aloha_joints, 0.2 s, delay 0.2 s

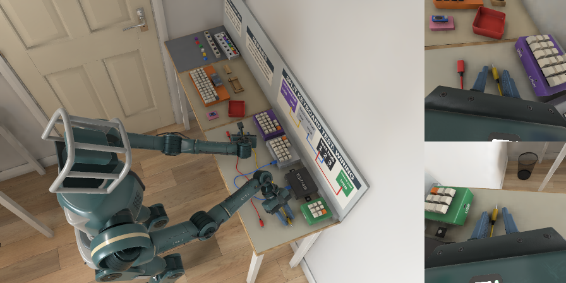R joints 57 -6 -25 37 -33 -91 -92, 656 -242 15, 26 -72 -64, -94 -34 0, 31. L joints 57 -6 -36 39 -24 -93 -90, 653 201 15, 32 70 -64, 91 -42 0, 31. Torso joints 387. Base. Camera 235 -611 1406, 16 51 -85, 93 -36 -3
[0.996, -0.109, -0.632, 0.681, -0.417, -1.623, -1.567, 0.28, 0.993, -0.109, -0.434, 0.637, -0.573, -1.585, -1.599, 0.28, 0.387, 0.000, 0.000, 0.000]

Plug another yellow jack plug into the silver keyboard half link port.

[1.000, -0.114, -0.632, 0.658, -0.413, -1.613, -1.564, 0.00, 1.000, -0.112, -0.434, 0.616, -0.570, -1.579, -1.597, 0.00, 0.386, 0.000, 0.000, 0.000]
